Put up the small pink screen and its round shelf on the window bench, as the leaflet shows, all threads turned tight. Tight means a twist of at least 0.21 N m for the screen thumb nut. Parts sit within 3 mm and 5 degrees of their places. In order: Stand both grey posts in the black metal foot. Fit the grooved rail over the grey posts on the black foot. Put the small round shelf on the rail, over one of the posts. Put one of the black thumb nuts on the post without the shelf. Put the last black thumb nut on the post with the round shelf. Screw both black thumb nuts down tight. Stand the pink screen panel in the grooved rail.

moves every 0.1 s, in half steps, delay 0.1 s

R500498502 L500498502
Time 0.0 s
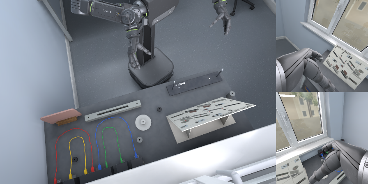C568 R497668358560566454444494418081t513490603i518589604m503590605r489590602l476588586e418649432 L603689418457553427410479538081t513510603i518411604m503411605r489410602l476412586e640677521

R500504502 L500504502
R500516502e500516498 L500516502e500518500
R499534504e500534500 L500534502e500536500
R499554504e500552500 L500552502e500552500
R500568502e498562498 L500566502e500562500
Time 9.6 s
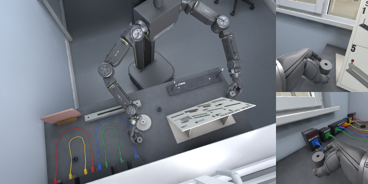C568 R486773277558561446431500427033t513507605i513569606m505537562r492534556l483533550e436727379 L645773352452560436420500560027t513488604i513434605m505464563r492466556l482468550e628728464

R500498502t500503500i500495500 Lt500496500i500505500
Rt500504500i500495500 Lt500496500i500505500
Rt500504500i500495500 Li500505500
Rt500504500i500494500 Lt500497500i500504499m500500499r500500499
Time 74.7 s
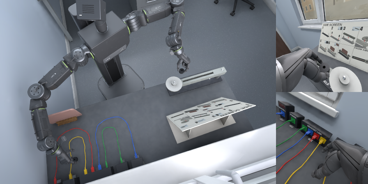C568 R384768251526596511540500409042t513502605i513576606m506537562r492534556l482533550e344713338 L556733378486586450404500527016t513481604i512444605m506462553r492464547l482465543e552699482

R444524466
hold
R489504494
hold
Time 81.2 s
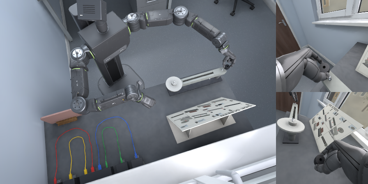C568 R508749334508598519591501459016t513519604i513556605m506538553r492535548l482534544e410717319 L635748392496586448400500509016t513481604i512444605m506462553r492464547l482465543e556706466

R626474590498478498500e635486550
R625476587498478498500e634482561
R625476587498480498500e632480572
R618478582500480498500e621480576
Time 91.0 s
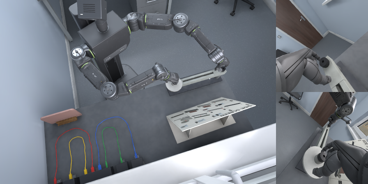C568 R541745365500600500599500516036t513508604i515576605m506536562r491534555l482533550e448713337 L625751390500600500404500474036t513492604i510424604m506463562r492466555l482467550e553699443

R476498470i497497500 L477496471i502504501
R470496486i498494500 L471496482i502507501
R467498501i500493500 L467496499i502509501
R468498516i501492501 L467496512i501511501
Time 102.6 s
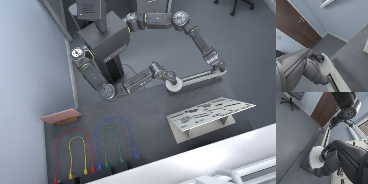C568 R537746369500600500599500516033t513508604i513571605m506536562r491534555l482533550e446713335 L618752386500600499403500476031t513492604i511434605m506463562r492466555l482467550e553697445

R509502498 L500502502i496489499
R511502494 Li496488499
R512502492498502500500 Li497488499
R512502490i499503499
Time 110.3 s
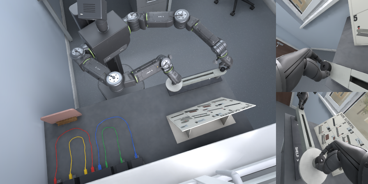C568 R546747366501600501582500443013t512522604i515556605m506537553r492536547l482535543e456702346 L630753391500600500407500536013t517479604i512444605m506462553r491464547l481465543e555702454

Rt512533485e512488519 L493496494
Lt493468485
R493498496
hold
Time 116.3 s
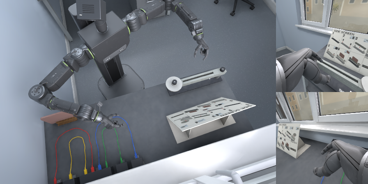C568 R460734300564568535548500412031t513509604i513569605m505537562r492534556l482533550e350708333 L587733402471569433408500540030t513490605i512431605m505464562r491466555l482467550e541711506

hold
hold
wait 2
R502500502 L500500502
hold
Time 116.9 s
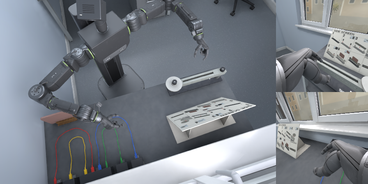C568 R459734300564568535547500412031t513509604i513569605m505537562r492534556l482533550e350708333 L587734402471569433408500540030t513490605i512431605m505464562r491466555l482467550e541711506

L500502502
L500500502
hold
hold
B500500499
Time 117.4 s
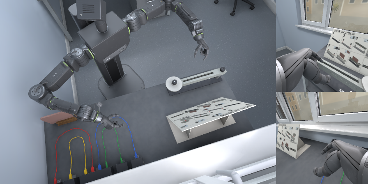C568 R460734300564568535547500412031t513509604i513569605m505537562r492534556l482533550e350708333 L587734402471569433408500540030t513490605i512431605m505464562r491466555l482467550e541711506

B499501493
B496502484
B494504473
B492505462
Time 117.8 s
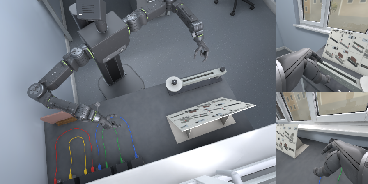C568 R455734300565568533545501411031t513509604i513569605m505537562r492534556l482533550e348708336 L586734398469569434410500543030t513490605i512431605m505464562r491466555l482467550e542711504

B490507452
B488508444
B486509438
B485509431
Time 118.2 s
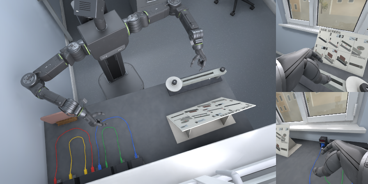C568 R437734302569568525533500406031t513509604i513569605m505537562r492534556l482533550e334708352 L579734383461569439416500554030t513490605i512431605m505464562r491466555l482467550e549711493

B484510426
B484511422
B483512420
B483512418
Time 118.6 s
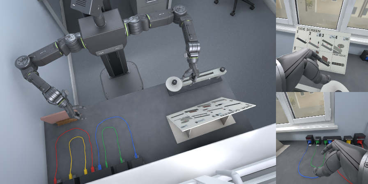C568 R402734313573568507509500400031t513509604i513569605m505537562r492534556l482533550e317708382 L560734357447569450431500573030t513490605i512431605m505464562r491466555l482467550e557711474

B483512419
B483511422
B484510425
B485510430
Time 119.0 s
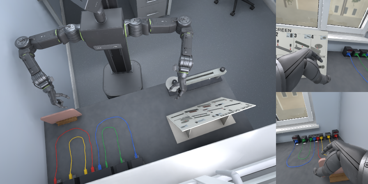C568 R373734332572568490485500401031t513509604i513569605m505537562r492534556l482533550e306708419 L536734337437569464451500587030t513490605i512431605m505464562r491466555l482467550e561711450

B487509436
B488508444
B490507452
B491505461
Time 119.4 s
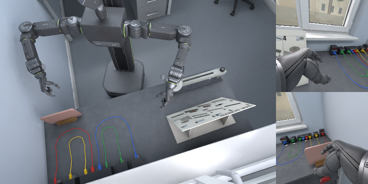C568 R353734350569568476467500405031t513509604i513569605m505537562r492534556l482533550e303708450 L515734325431569476467500594030t513490605i512431605m505464562r491466555l482467550e560711431

B494504470
B496502481
B498501492
hold
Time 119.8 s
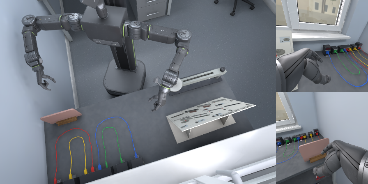C568 R346734359567568471460500408031t513509604i513569605m505537562r492534556l482533550e304708465 L505734321430569481475500597030t513490605i512431605m505464562r491466555l482467550e558711422

hold
hold
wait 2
Lt500504501i501495501m500499508r500501503l501500501
Lt500512501i503489501m499493525r500500518l501503510
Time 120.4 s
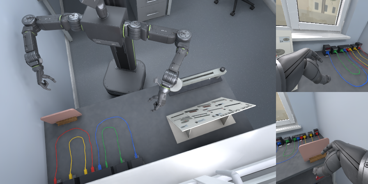C568 R346734359567568471460500408031t513509604i513569605m505537562r492534556l482533550e304708465 L505734322430569481475500597030t513490605i512431605m505464563r491466555l482467550e558711422

Lt500517499i504483499m499470539r498481541l500494530
Lt500516498i504488499m499454533r498455543l496467539
Li503491498m500459517r498446526l493445524
Lm500474503r500465507l495456507
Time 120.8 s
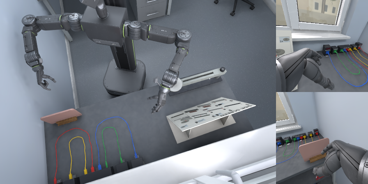C568 R346734359567568471460500408031t513509604i513569605m505537562r492534556l482533550e304708465 L505734322430569481475500597067t513506604i516415605m503438602r490450596l482461581e558711422

Lm500487499r500482498l498475495
Ll500491496
hold
L498498502t500494501i500502500m500502500r500501500l500510504
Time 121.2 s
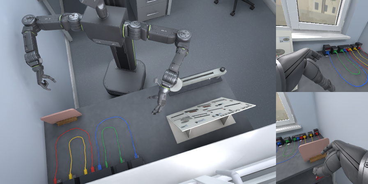C568 R346734359567568471460500408031t513509604i513569605m505537562r492534556l482533550e304708465 L505734322430569481475500597081t513511603i518412605m504410605r489411602l477414586e558711422

L473498501t500488501i500507500m500509500r500508500l500518506
L439500500t500485501i500511500m500513500r500512500
L404500499500502498500t500487500i500509499m500513500r500512500
L378500499t500488500i500510500m500513500r500512500
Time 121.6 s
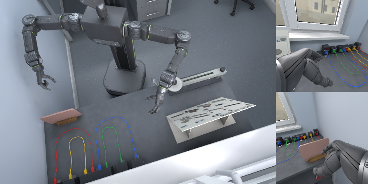C568 R346734359567568471460500408031t513509604i513569605m505537562r492534556l482533550e304708465 L500734321430569481475500597063t513497605i518422605m504421605r489420602l477430592e558710421

L364500498501502496500t500493500i500506500m500511500r500511500
L357500499t500496500i500506500m500505500r500505500
L355500499500502498500i500505500m500503500r500503500
L353498498500502498500t500494500i500503500m500501500e446472407
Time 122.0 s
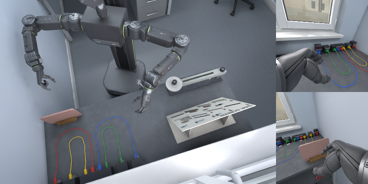C568 R346734359567568471460500408031t513509604i513569605m505537562r492534556l482533550e304708465 L479734321431570483476500597045t513489604i518431605m504432605r489431602l477431592e554708411

L353500498t499500500i500501500
L355498499498502498500t500501500i500501500r500501500
L355498499498502498500t500502500
L355500499
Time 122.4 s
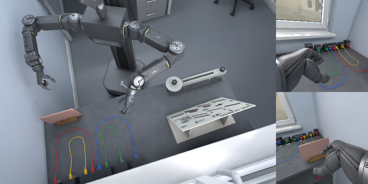C568 R346734359567568471460500408031t513509604i513569605m505537562r492534556l482533550e304708465 L457735320432571484477500597042t512488604i518433605m504433605r489433602l477431592e544704396

L355500499500502498500e396482409
L355500500500502498500e391482416
L355500499500502498500e383482423
L355500500500502498500e376490429
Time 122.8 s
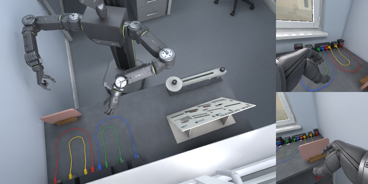C568 R346734359567568471460500408031t513509604i513569605m505537562r492534556l482533550e304708465 L434735319433572485478500598042t512488604i518434605m504433605r489433602l477431592e530701382

L355500499500502498500e372488439
L357500499
L357500499500502498500
L357500499
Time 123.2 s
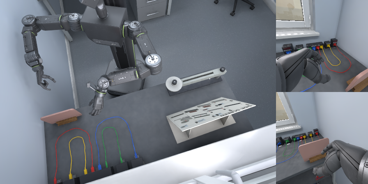C568 R346734359567568471460500408031t513509604i513569605m505537562r492534556l482533550e304708465 L411735318434573486479500598042t512488604i518434605m504433605r489433602l477431592e510699371

L357500499500502498500e356498476
L357500499498502498500e354500486
L357500499498502498500e352504496
L359500499e351504508
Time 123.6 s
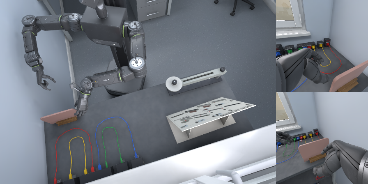C568 R346734359567568471460500408031t513509604i513569605m505537562r492534556l482533550e304708465 L389735318435575487480500598042t512488604i518434605m504433605r489433602l477431592e489699367

L371500500500502498500e360510516
L390500500e377512521
L424498501
L459498500
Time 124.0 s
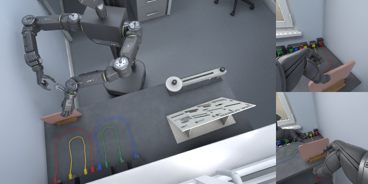C568 R346734359567568471460500408031t513509604i513569605m505537562r492534556l482533550e304708465 L368736317436576488481499598042t512488604i518434605m504433605r489433602l477431592e467700368

hold
hold
hold
hold
hold
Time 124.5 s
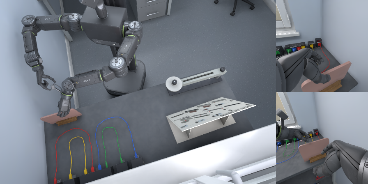C568 R346734359567568471460500408031t513509604i513569605m505537562r492534556l482533550e304708465 L365736317435575488481500598042t512488604i518434605m504433605r489433602l477431592e461701369

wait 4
L504496501
hold
hold
hold
L492514500t500498500i500502500m500501500r500502500l500501500
L480532498500498500500t500495500i500505500m500505500r500505500l500504500
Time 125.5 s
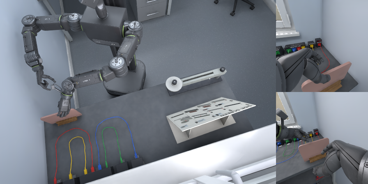C568 R346734359567568471460500408031t513509604i513569605m505537562r492534556l482533550e304708465 L365736317435575488481500598042t512488604i518434605m504433605r489433602l477431592e461701369

L468550495i500505500r500505500l500504500
L465556493t500495500i500505500m500505500r500505500l500504500e450556514
L467552493498500500500t500496500i500505500m500505500r500505500l500504500e452560517
L475544495t500496500i500505500m500504500r500505500l500504500e462560517
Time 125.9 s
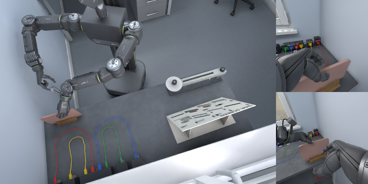C568 R346734359567568471460500408031t513509604i513569605m505537562r492534556l482533550e304708465 L360743316436576488481500598031t513483605i518440605m504439605r489439602l477436592e456705371

L482532498t500496500i500505500m500504500r500505500l500504500
L490518498t500496500i500505500m500504500r500505500l500505500
L496510501t500495500i500505500m500504500r500505500l500505500
Lt500495500i500505500m500504500r500505500l500505500
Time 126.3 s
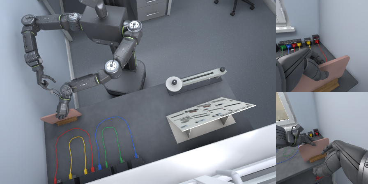C568 R346734359567568471460500408031t513509604i513569605m505537562r492534556l482533550e304707465 L357748315436576487481500598021t513478605i518446605m504444605r489445602l476442592e451712373

Lt500496500i500505500m500505500r500505500l500506500
Lt500495500i500506500m500505500r500506500l500506500
Lt500495500i500506500m500505500r500506500l501506500
Lt500495500i500506500m500505500r500506500l501506500
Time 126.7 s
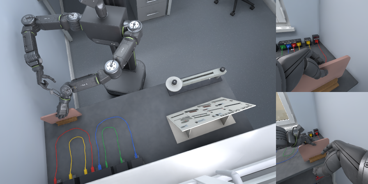C568 R346734359567568471460500408031t513509604i513569605m505537562r492534556l482533550e304707465 L357749315436576487481500598010t513473605i518452606m504450605r489452602l476449592e451713373

Lt500500499i500501499m500505500r500505500l500506500
Lt500500499m500505500r500501499l500505500
Lm500505500
Lt501482495i499510497m500502498r501503499l500504500
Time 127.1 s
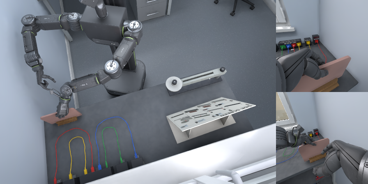C568 R346734359567568471460500408031t513509604i513569605m505537562r492534556l482533550e304707465 L357749315436576487481500598008t513475605i518453605m504455606r489455602l477456592e451713373

Lt503469487i499517494m500505496r501503499
Lt505461478i498522490m500509494r501505498
Lt505463479i500522489r501506497l502502499
hold
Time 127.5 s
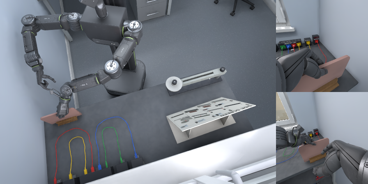C568 R346734359567568471460500408031t513509604i513569605m505537562r492534556l482533550e304707465 L357748315436576487481501598004t513471604i516454606m502455605r490456602l476458593e451713373

Li499523488m502509495
Lr500504498l500502499
hold
L501496504
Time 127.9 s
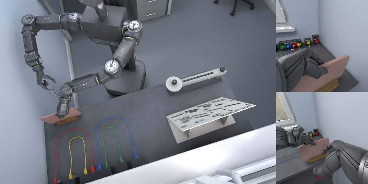C568 R346734359567568471460500408031t513509604i513569605m505537562r492534556l482533550e304707465 L357749315436576487481501598004t514471604i517454606m503455605r490456602l476459592e451713373

hold
hold
hold
L504466503t503464480r501504498l501501500
L505434503
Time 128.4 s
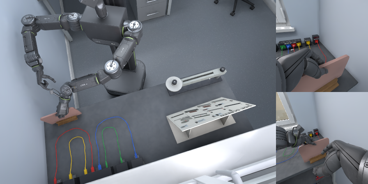C568 R346734359567568471460500408031t513509604i513569605m505537562r492534556l482533550e304707465 L356748315436576487481501598004t514471604i517454606m504455605r489456602l476459592e451713373

L522404504
L541394509e542442484
L579406512
L609426518t502464480i498524487
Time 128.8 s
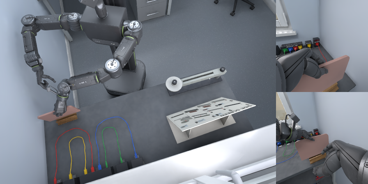C568 R346734359567568471460500408031t513509604i513569605m505537562r492534556l482533550e304708465 L358737316436576487481501598004t514471604i517454606m504455605r490457602l477459592e454707372

L632442521
L644452524
L648458525e648478488
L648460525
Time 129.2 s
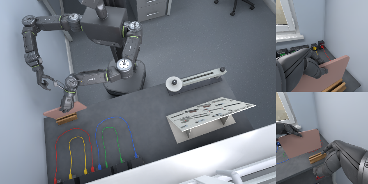C568 R346734359567568471460500408031t513509604i513569605m505537562r492534556l482533550e304709465 L376727318436575487480501598004t514471604i518454606m504455605r490457602l477459592e473702367

L648460525
L650460525
L650460525e639490529
L650460525e633490538
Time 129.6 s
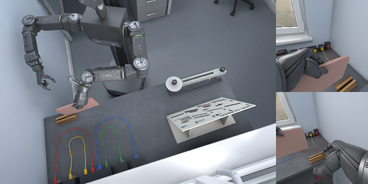C568 R346734359567568471460500408031t513509604i513569605m505537562r492534556l482533550e304708465 L398721322436575487480501598004t514471604i518454606m504455605r490457602l477459592e496699367

L648460525e631492548
L648460525e627494557
L650460525t501464480m500508496e623498566
L650458525e618502573
